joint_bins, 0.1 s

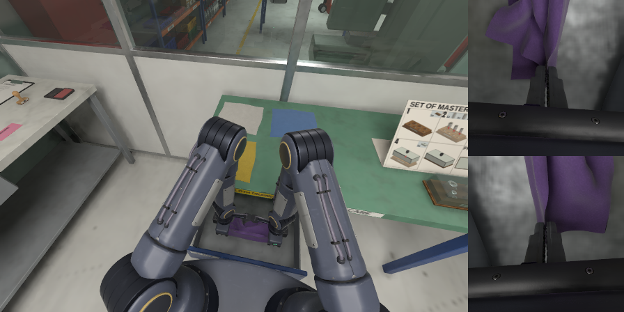R joints -28 74 -20 117 -22 -2 -46, 337 -97 732, -1 0 -100, 100 -2 -1, 2. L joints -28 74 -21 116 -27 -2 -44, 343 103 732, 0 1 -100, -100 2 0, 2. Torso joints 577. Base. Head 10 50. Camera 49 13 1586, 63 11 -77, 17 -98 0

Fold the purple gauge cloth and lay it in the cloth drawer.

126 132 127 129 129 124 129 0 126 132 127 129 129 124 129 0 128 128 128 128 128 128
